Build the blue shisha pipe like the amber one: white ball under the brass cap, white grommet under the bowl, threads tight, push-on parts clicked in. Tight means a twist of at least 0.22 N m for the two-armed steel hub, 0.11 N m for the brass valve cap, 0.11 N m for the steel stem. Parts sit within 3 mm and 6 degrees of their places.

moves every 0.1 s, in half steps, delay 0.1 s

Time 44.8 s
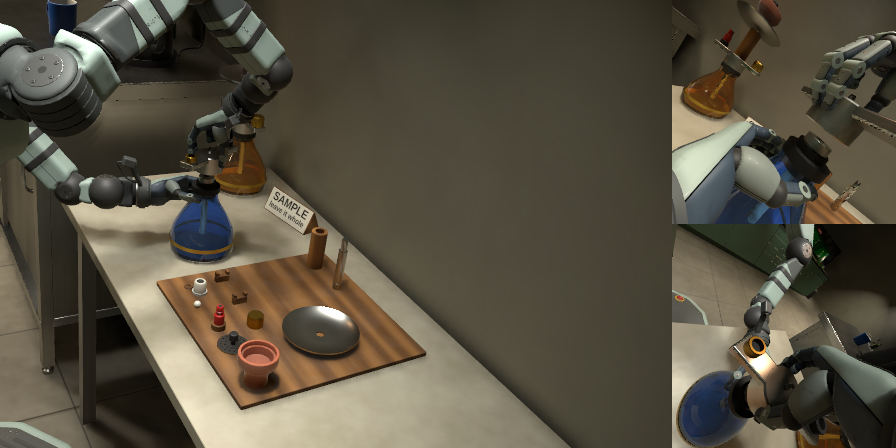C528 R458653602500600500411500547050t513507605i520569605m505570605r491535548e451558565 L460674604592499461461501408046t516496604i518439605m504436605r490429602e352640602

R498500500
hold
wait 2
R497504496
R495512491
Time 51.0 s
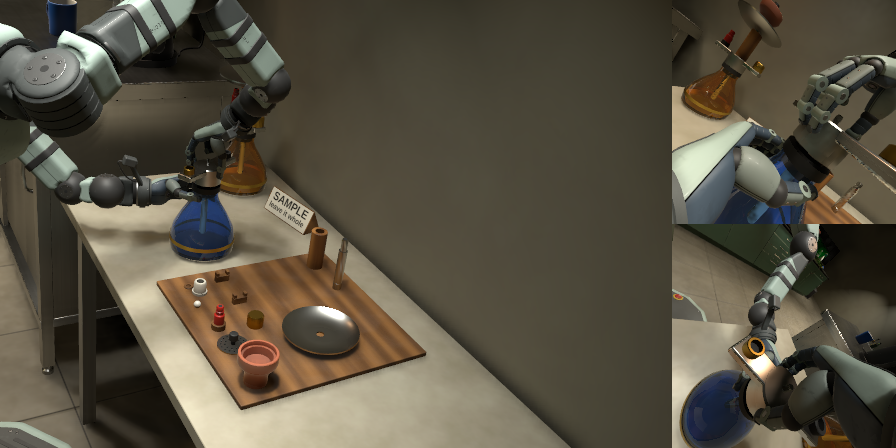C528 R458659602499600500412499547050t513506605i520568605m505570606r491536547e452561566 L460674605592499461461501408046t517496604i518439605m504436605r490428602e351640603

hold
hold
hold
hold
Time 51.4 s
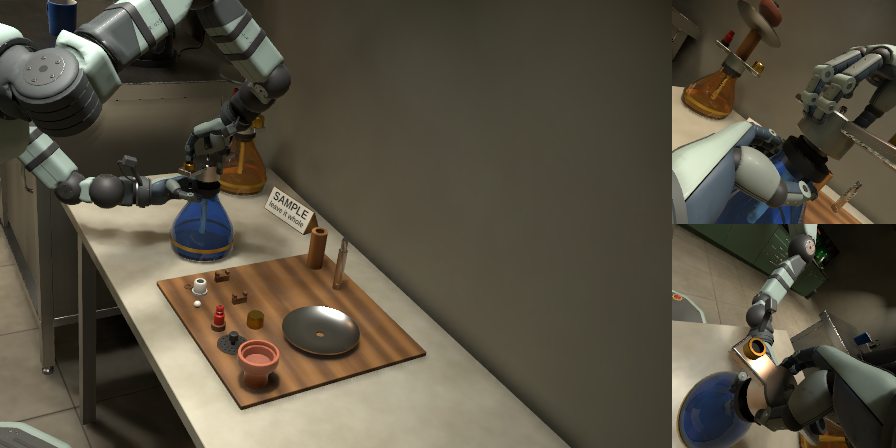C528 R457657602499600501412499547050t512506605i520568605m505570606r491536547e451560566 L460674605592499461461501408046t516496604i518439605m504436605r490428602e352640602

R498500498
hold
hold
hold
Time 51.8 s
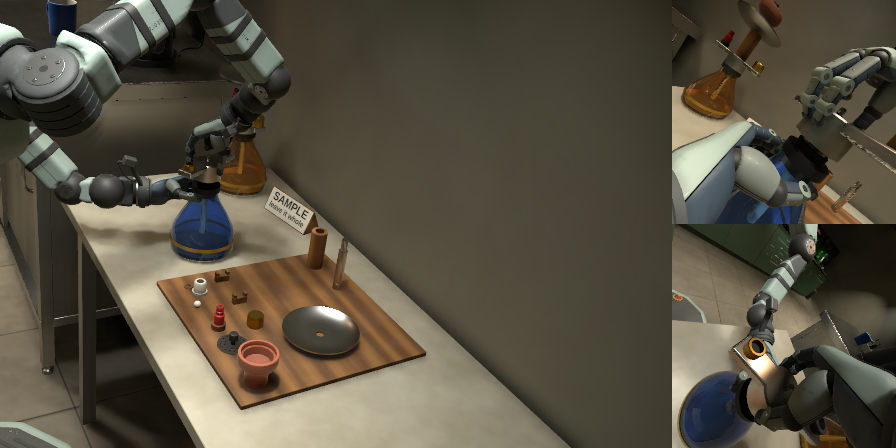C528 R458657602499600500412499547050t512506605i520568605m505570606r491536547e451560566 L460674605592499461461501408046t516496604i518439605m504436605r490428602e352640603

R498498498
R499500496
R499500496 Lt499455487
R498500498
R498502498
R498506500
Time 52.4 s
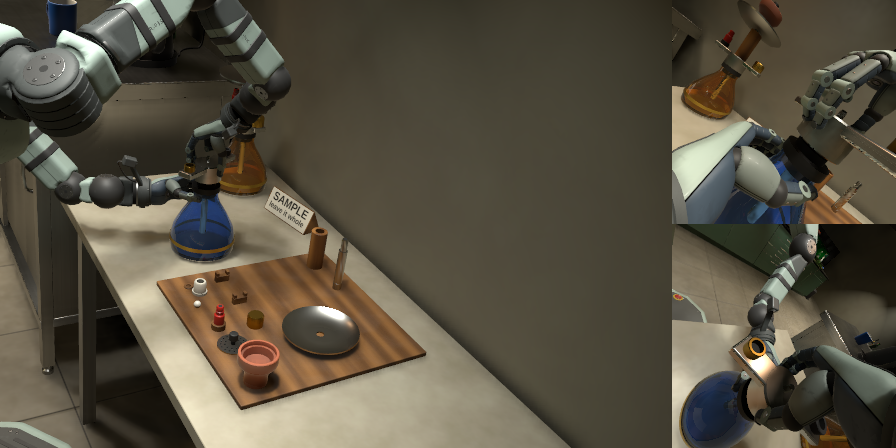C528 R458658602499600500412499547050t512506605i520568605m505570606r491536547e452560566 L460674605592499461461501408046t516496604i518439605m504436605r490428602e352640603

R498508500
R498508500
hold
hold
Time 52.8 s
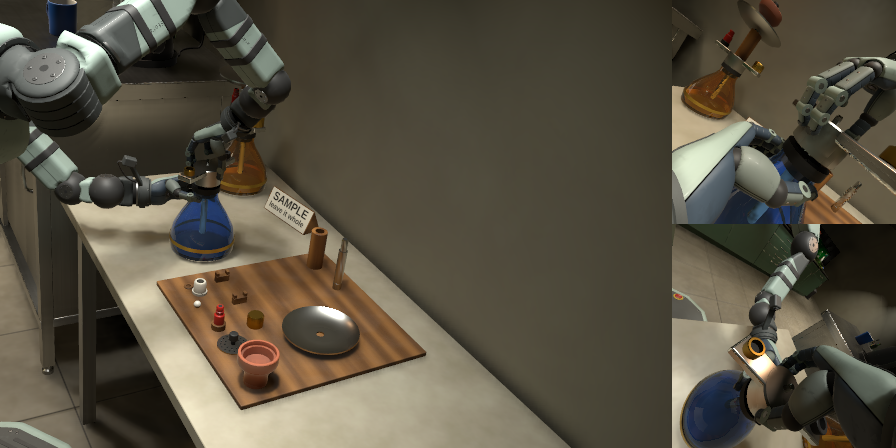C528 R458659602499600500412499547050t512506605i521568605m505570605r491536547e452562566 L460674604592499461461501408046t516496604i518439605m504435605r490428602e352640603

hold
hold
hold
hold
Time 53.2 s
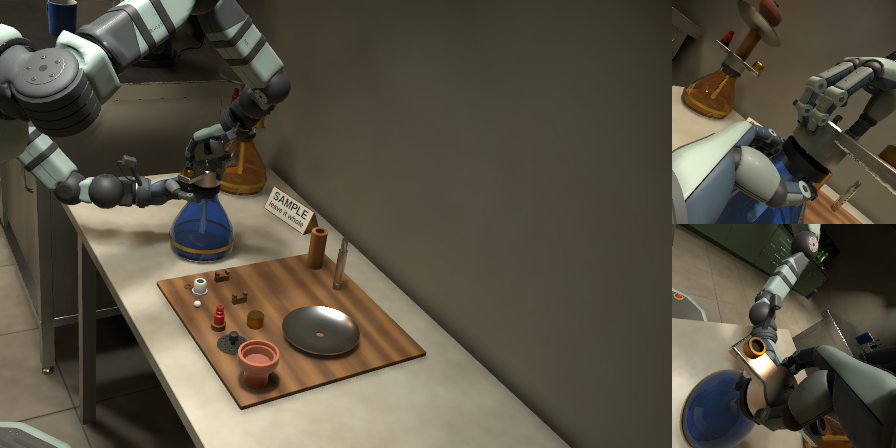C528 R458659601499600500412499547050t513506605i521568605m505570605r491536547e452562566 L460674604592499461461501408046t516496604i518439605m504435605r490428602e352640602

hold
hold
hold
R498502500500514500500
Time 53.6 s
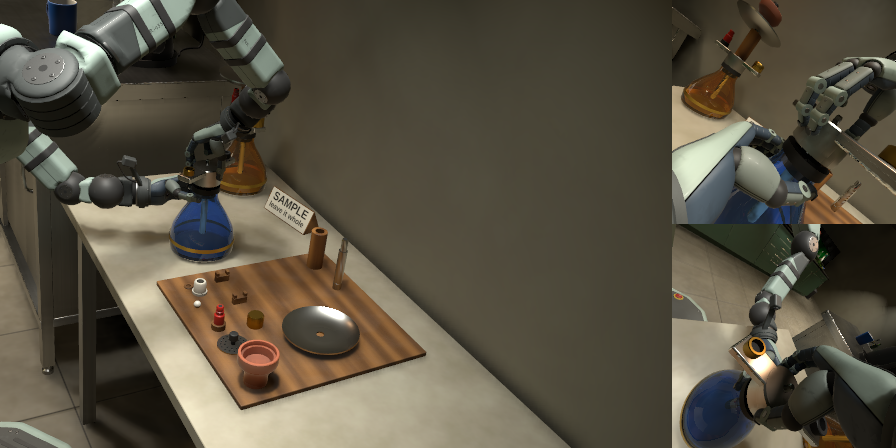C528 R458659601499600500412499547050t513506605i521568605m505570605r491536547e452562567 L460674604592499461461501408046t516496604i518439605m504435605r490428602e352640602

R498502500500532500500
R500500500500550500500
R500500500500564500500
R500502500500570500500e476474497
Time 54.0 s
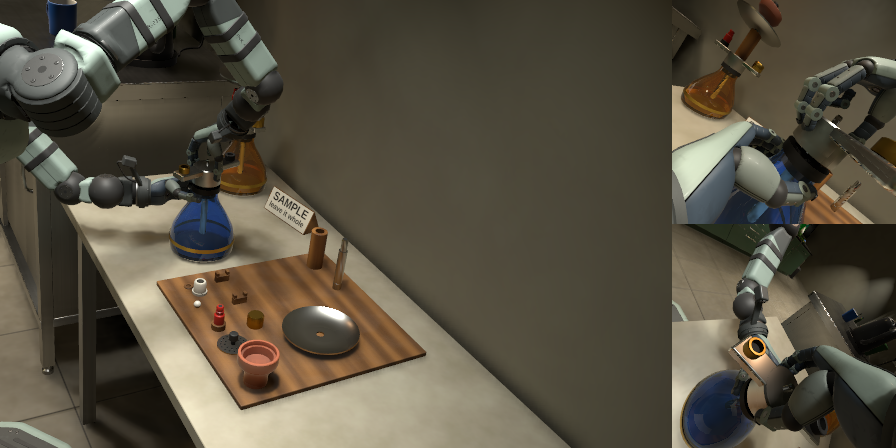C528 R458660602499600500428499569050t513506605i521568605m505570605r491536547e451559565 L460674604592499461461501408046t516496604i518439605m504435605r490428602e352640602

R500502500500568498500t503526496i498488498m500488497
R500502498500554498500t501509500i499496500m500496500
R500502498502540500500t500499500i500501500m500500501
R500502498500522500500m500501500
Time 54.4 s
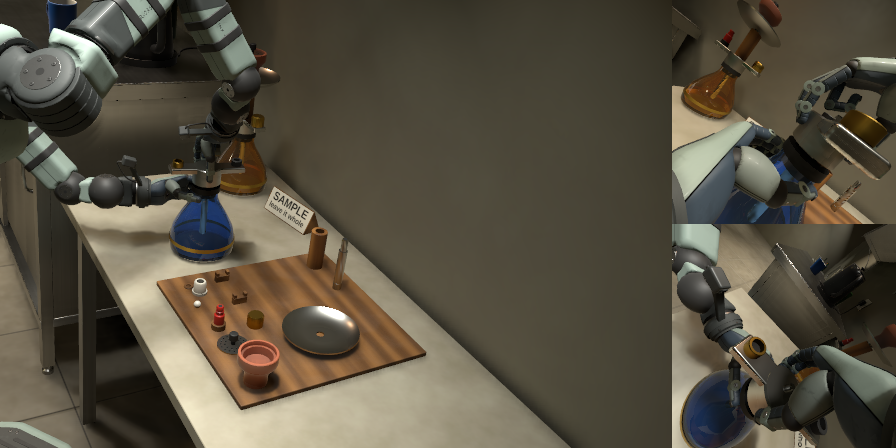C528 R458660602500600501465500594051t513506605i521569605m505571606r491536547e445553565 L460674604592499461461501408046t516496604i518439605m504435605r490428602e352640602

R498500498t500499500
R498496498500500500500t500499500i499500500m500500499
R498492498t500497500i500502500m500502500
R498484498t500495500i499506500m500506500r500499502 Lt498455487
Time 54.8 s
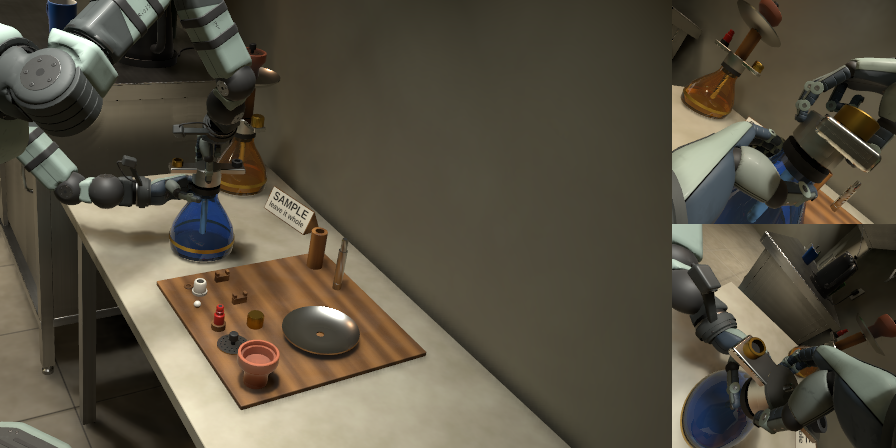C528 R458659602500600501471499596055t512504605i521571605m505573606r491536547e444552564 L460674604592499461461501408046t516496604i518439605m504435605r490428602e352640602

R498478498502500500500t500493500i499510500m500510500r500499504
R493474491516500504500t500492500i499512500m500510500r500499504
R488474484529500510500t500493500m500508500r500499505
R483482478537498513500r500499504
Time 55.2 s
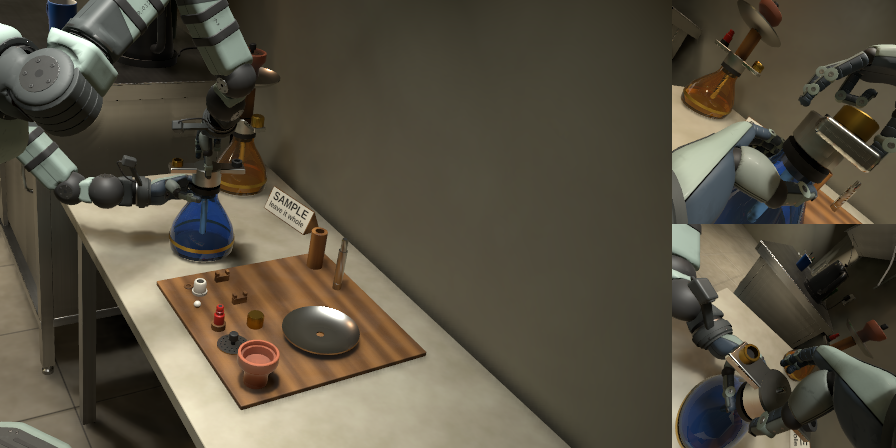C528 R457655601498600508471492595075t512496605i520584606m505583606r491535550e445549562 L460674604592499461461501408046t516496604i518439605m504435605r490428602e352640602

R477494475537498511500r500499504
R467510478537500511500m500500499
R455522486533500510500e587574465 L496510501
R453518502521500507500r500500501e560554473
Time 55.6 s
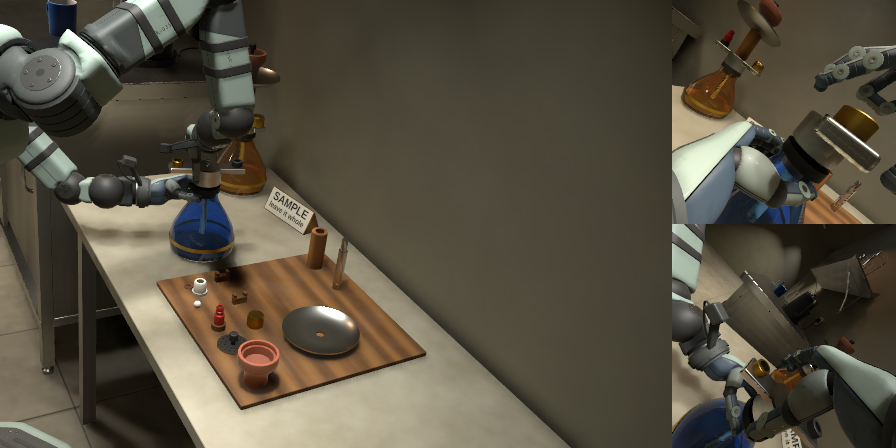C528 R451654597489593535473463589080t512493604i520586605m505586605r491534555e462555553 L460674604592499461461501408046t516496604i518439605m504435605r490428602e352640603

R455504521
R452498546
R451500572
R473500587
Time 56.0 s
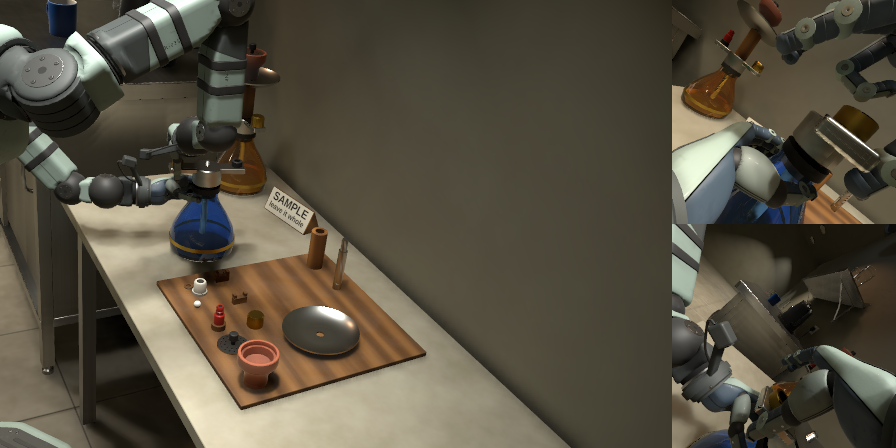C528 R441656604487591540474458587080t512492604i520586605m505586605r491534555e466562553 L460674604592499461461501408046t516496604i518439605m504435605r490428602e351640603

R498498593
R530496584t500502501
R555496573
R577498548
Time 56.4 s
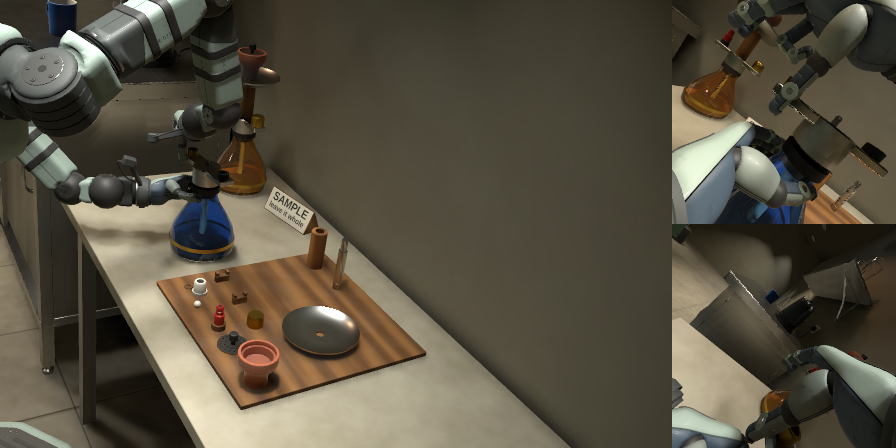C528 R443656623487591540474458587080t513492604i520586605m505586605r491534556e458561562 L460674604592499461461501408046t516496604i518439605m504435605r490428602e352640602

R590500523
R590500491
R583500464
R569500436
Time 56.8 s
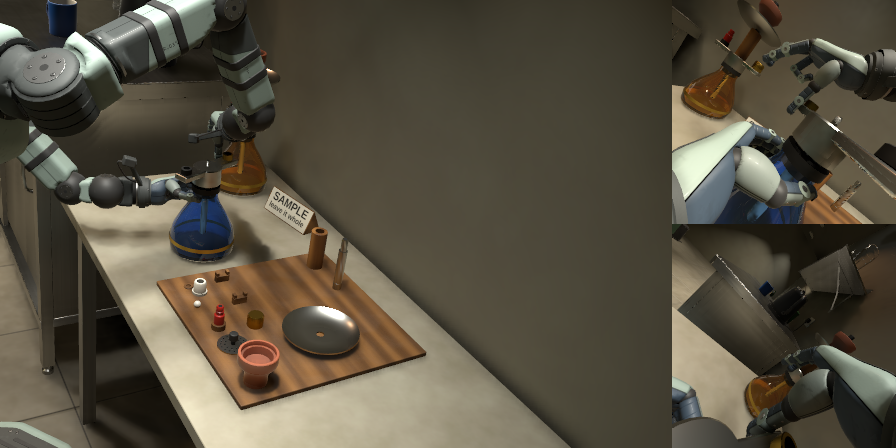C528 R461656626487591540474458587078t513494605i520586605m505586605r491534556e463565559 L460674604592499461461501408046t516496604i518439605m504435605r490428602e352640602

R546500419
R515498409
R487498408t499498499
R458500418
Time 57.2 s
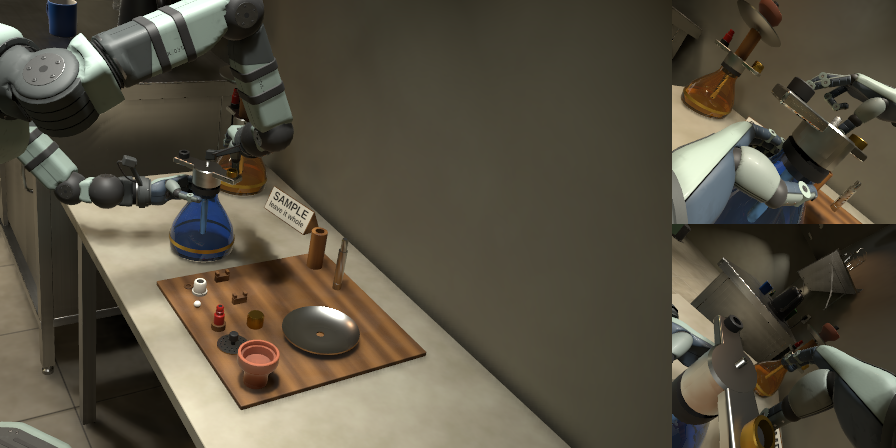C528 R470656609487590541474457587078t512495605i520586605m505586605r491534556e470565550 L460674604592499461461501408046t516496604i518439605m504435605r490428602e352640603

R438500434t500498499
R437500456
R448498477t502499500
R471500492
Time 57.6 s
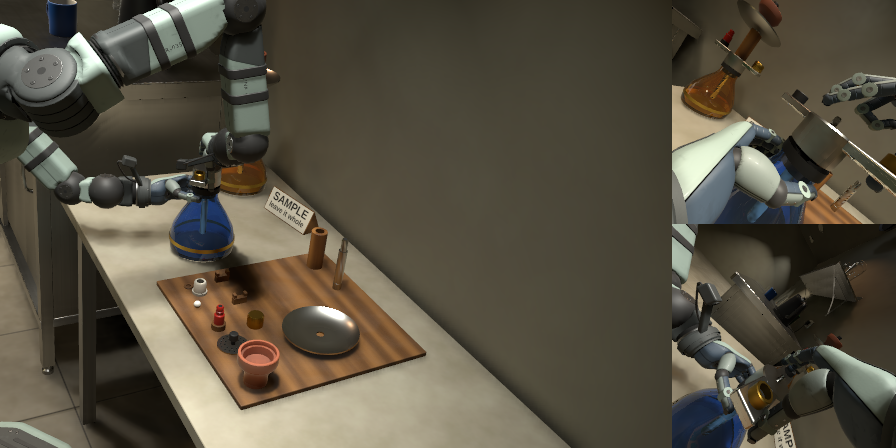C528 R458656596488591541474457587080t511493604i520586605m505586605r491534556e471562546 L460674604592499461461501408046t516496604i518439605m504435605r490428602e352640603

Rt502500500
hold
hold
R476500501
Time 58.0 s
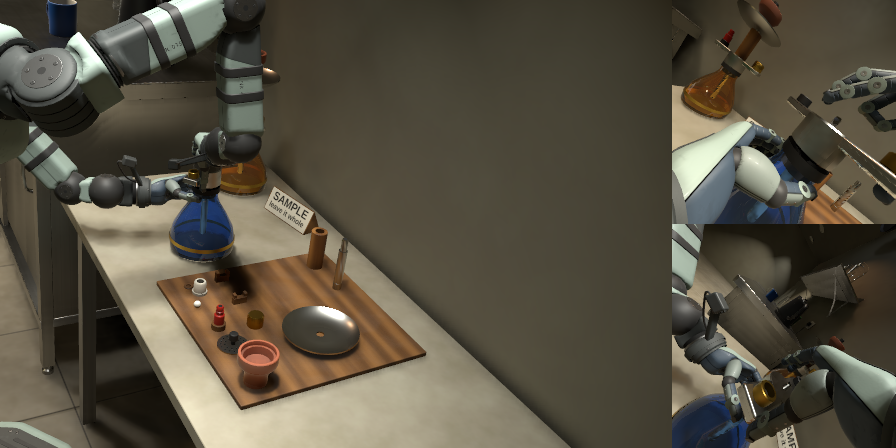C528 R456656595487591540474458587080t513493604i520586605m505586605r491534556e471562546 L460674604592499461461501408046t516496604i518439605m504435605r490428602e352640603

R451498506
R430498525t501500500
R423498551
R436498575t501501501e448498564
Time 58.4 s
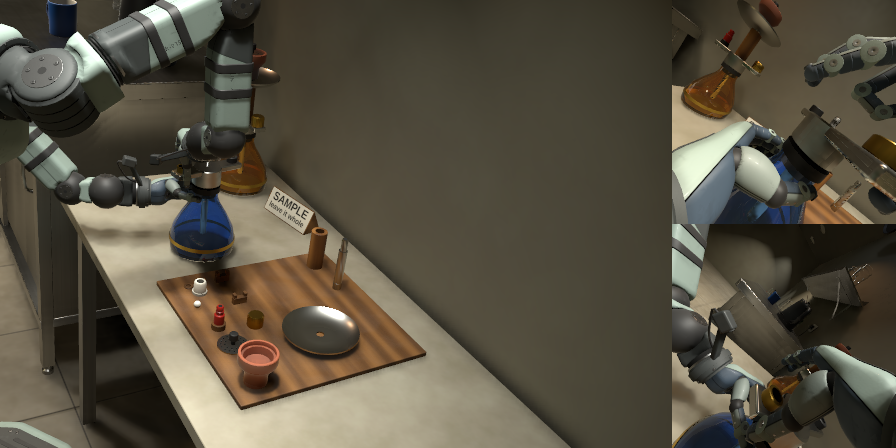C528 R445656599487591540474458587080t512492604i520586605m505586605r491534556e469562550 L460674604592499461461501408046t516496604i518439605m504435605r490428602e352640603

R462498590
R498498595t501502501
R529496592
R559498576t500503501
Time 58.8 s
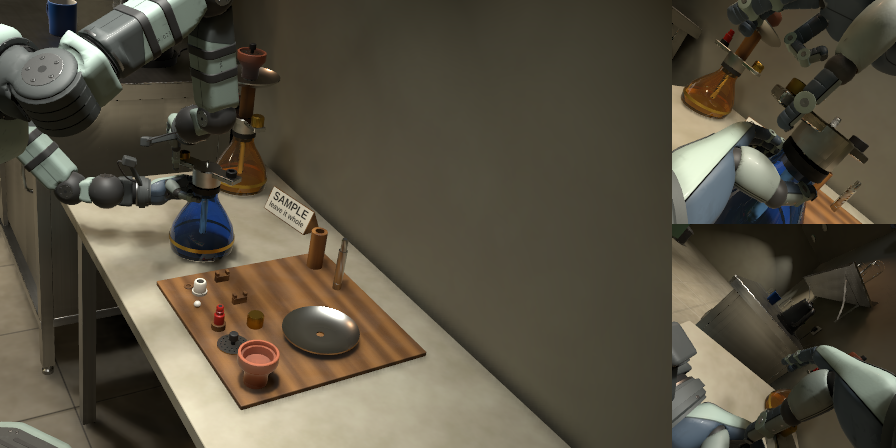C528 R441656621487591540474458587080t514492604i520586605m505586605r491534556e457561563 L460674604592499461461501408046t516496604i518439605m504435605r490428602e352640602

R580498552
R594500518t499502500
R597500486t498501500
R585500452
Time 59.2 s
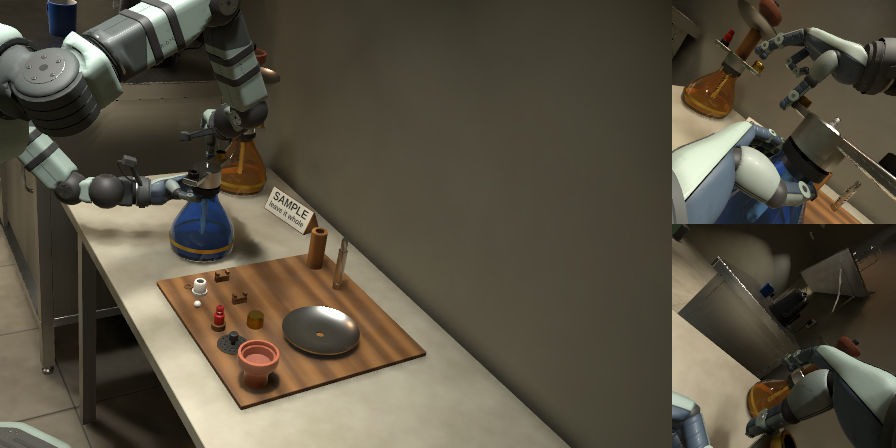C528 R458656627487591540474458587077t514496605i520586605m505586605r491534556e460565562 L460674604592499461461501408046t516496604i518439605m504435605r490428602e352640603

R566500428
R537500412t498498499
R506498404
R472498406t499497499
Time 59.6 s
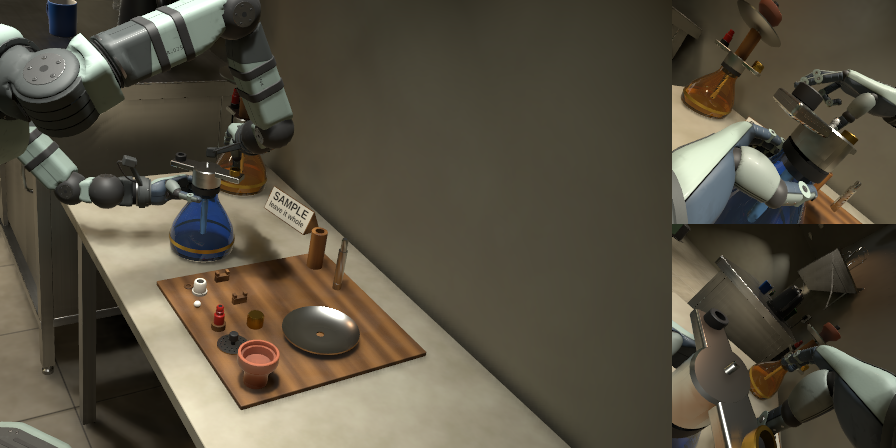C528 R470656611487591540474458587077t512496605i520586605m505586605r491534556e469566553 L460674604592499461461501408046t516496604i518439605m504435605r490428602e352640603

R444500420t500497499
R418500445
R405500474t502498499e494492503
R402500508e491496511
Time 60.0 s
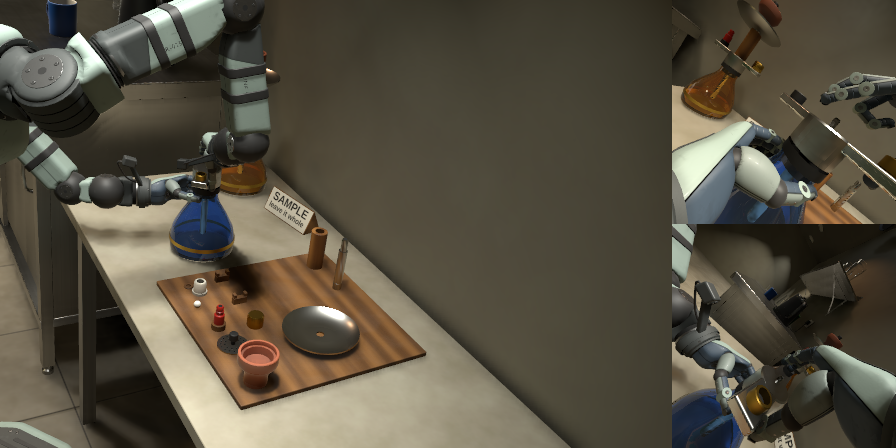C528 R457656597488591541474458587080t511493604i520586605m505586605r491534556e471563547 L460674604592499461461501408046t516496604i518439605m504435605r490428602e351640603

R409500537t503500500e480500532
R427498565t503502500
R453498585t502504501
R486498595t502506501
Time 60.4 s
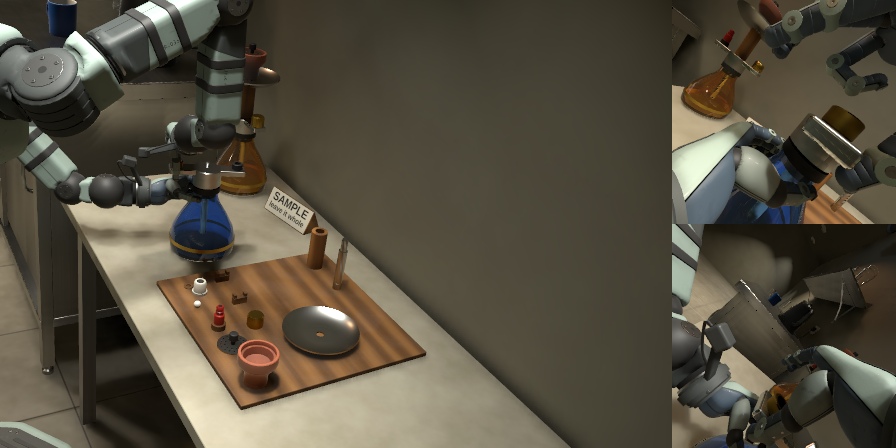C528 R440656606487591540474458587080t513492603i520586605m505586605r491534556e466562554 L460674604592499461461501408046t516496604i518439605m504435605r490428602e352640602

R516498595t501505501
R550496581t500504501
R575496560
R589498527t498502500
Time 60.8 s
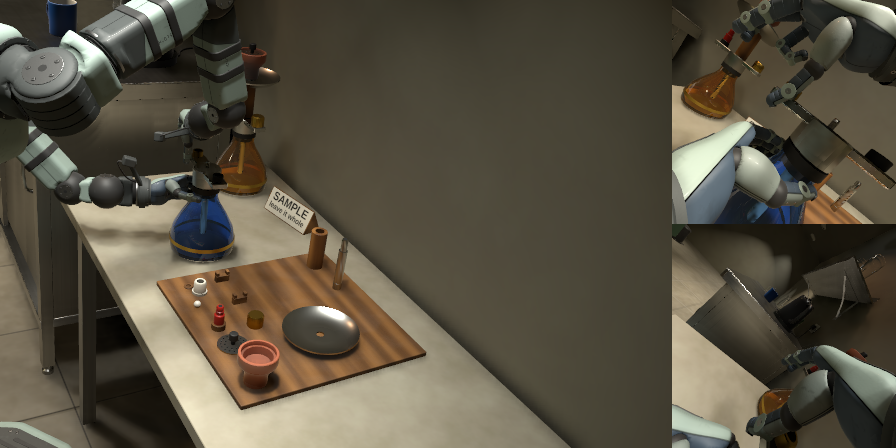C528 R446656625487591540474458587077t515496604i520586605m505586605r491534556e458562562 L460674604592499461461501408046t516496604i518439605m504435605r490428602e352640602

R597500500
R591500465
R576500437t498499500
R547500415t498499500
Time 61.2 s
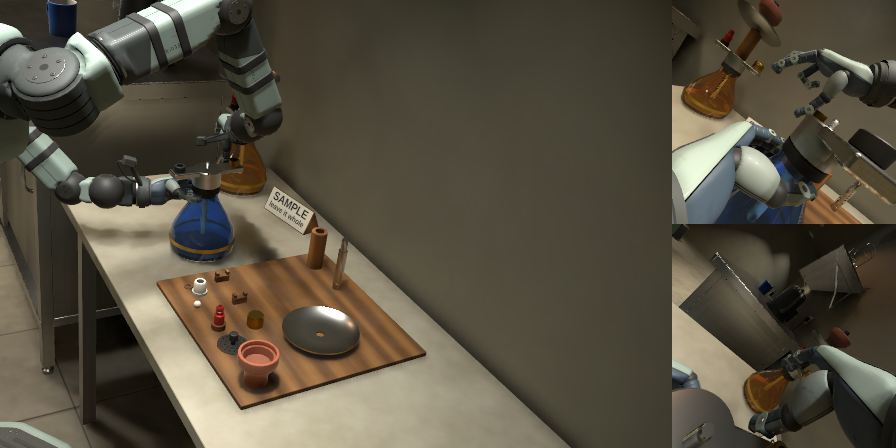C528 R465656623487591540474458587074t514499604i520586605m505586605r491534556e466566557 L460674604592499461461501408046t516496604i518439605m504435605r490428602e352640602

R516500401t498499500
R482500403
R456500414
R449500443
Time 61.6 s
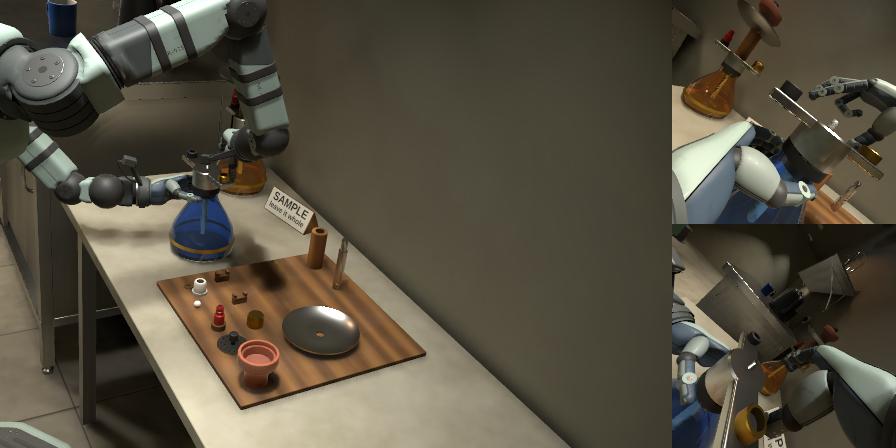C528 R467656603487590541474457587074t512499604i520586605m505586605r491534556e472564547 L460674604592499461461501408046t516496604i518439605m504435605r490428602e352640603

R451498470t501499500
R455500486t501498500
R457500491t502498500
R460500495t504500500
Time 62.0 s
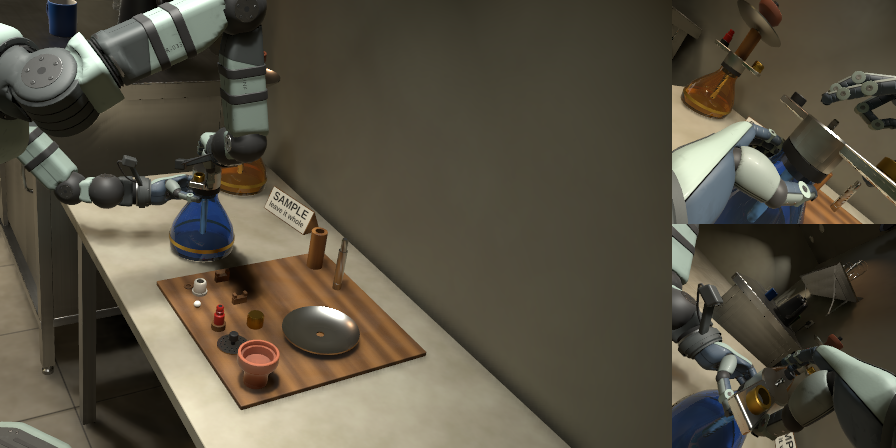C528 R458656596488591541474458587075t509497604i520586605m505586605r491534556e472562545 L460674604592499461461501408046t516496604i518439605m504435605r490428602e352640602

R464498499t507500500
R468498502t509501501
R471498502t511501501
R475498505t512501501
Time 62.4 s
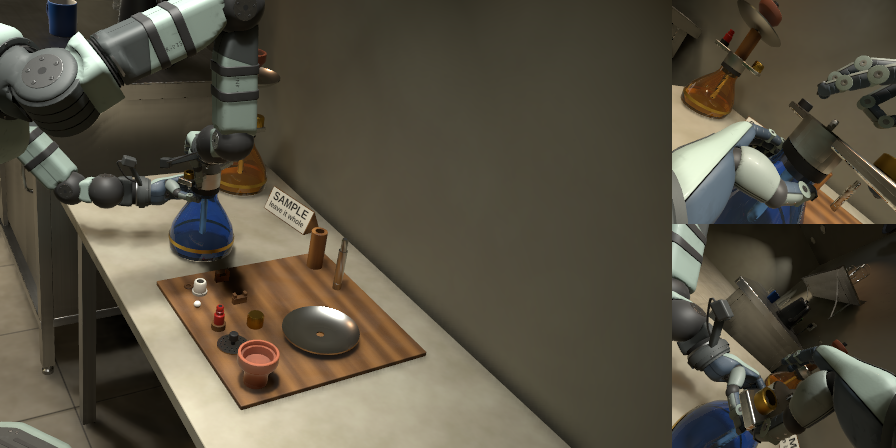C528 R452656596488591541473458587078t506495603i520586605m505586605r491534556e471562547 L460674604592499460460501408046t516496604i518439605m504435605r490428602e351639603

R479500505t514502501
Rt515502501
R490498503t517503501
Rt518503501
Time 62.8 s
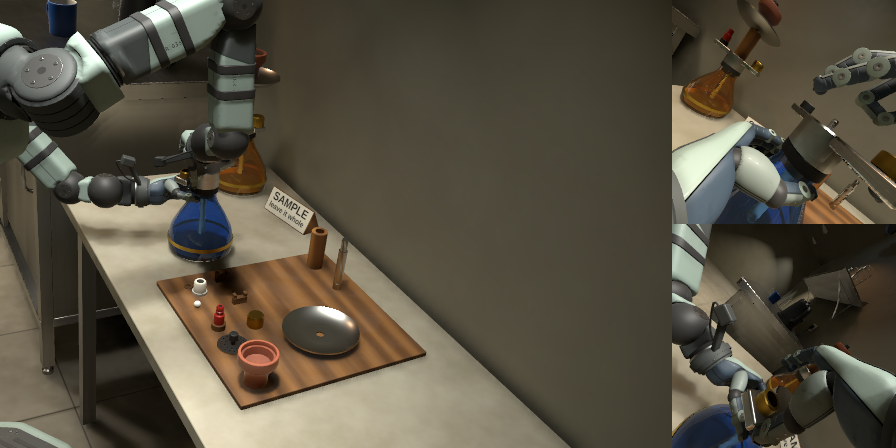C528 R450656596488591540473458587079t506493603i520586605m505586605r491534556e470562548 L459674604591499459459501409046t516496604i518439605m504435605r490428602e351639603

Rt518503501
Rt519503501
R492494499
R494484497 Lt498465493i500517495m500509497r500505500
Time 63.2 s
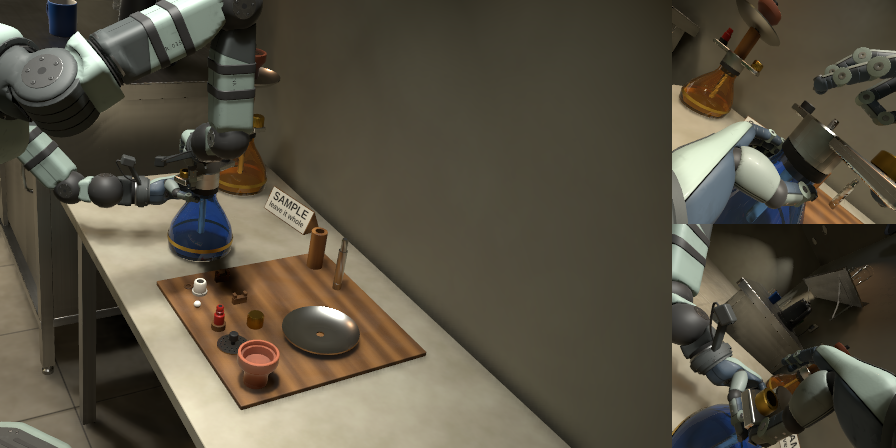C528 R450656596488591540472458587080t510491603i520586605m505586605r491534556e470562548 L459674604591499459459501409046t516496604i518439605m504436605r490428602e351639603

R499472492 L500508502t499488500i500506499m500503499r500502500
R504462482500498502500t512507501 L498506502t500501500i500499500m500499500r500499500
R511464463496490498500t509507501 L498502502
R520474440493480493500t499506502i500499500m500497500 L498498502t499500500i500499500m500499500r500499500
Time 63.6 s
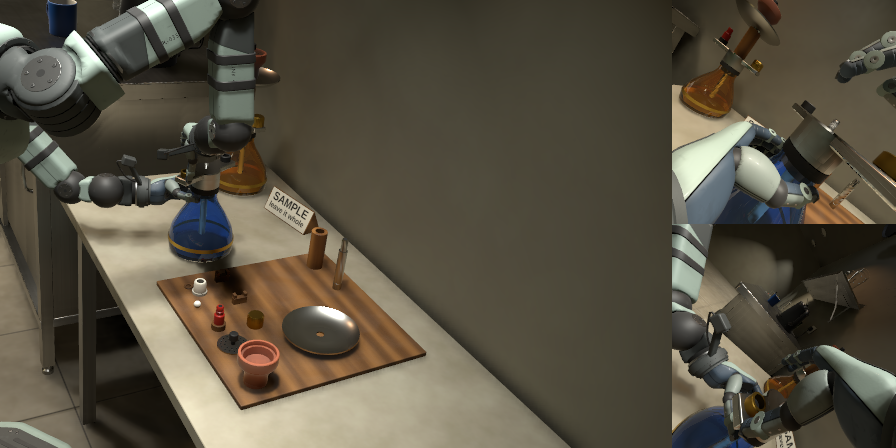C528 R451650593487591540471458586079t522493604i520586605m505586605r491534556e469557545 L460674604591499459459500409050t517499604i518438606m504435605r491427602e351639603

R527498417489466489500t491501501i500495500m500494500e496484481 Lt499499500i500499500m500499500r500499500
R531522401486456484500t490499501i500492500m500491501 Lt499501500i500497500m500497500r500497500
R529542397484450480500t493499500i500490500m500490501 Lt499502500i500492500m500494500r500493500
R525556398487446478500i500490500m500489501 Lt497502500i500488500m500491500r499491500
